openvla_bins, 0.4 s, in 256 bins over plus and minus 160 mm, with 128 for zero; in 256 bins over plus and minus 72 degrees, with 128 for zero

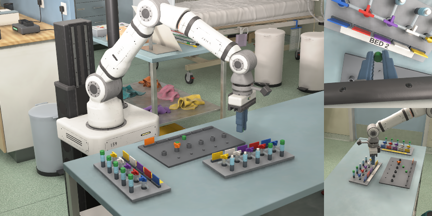R 264 65 1702, 3 94 33, -58 29 -76, 14. Base. Camera 1604, -3 -94 -34

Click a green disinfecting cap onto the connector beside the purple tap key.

156 156 75 128 134 130 0 128 128 128
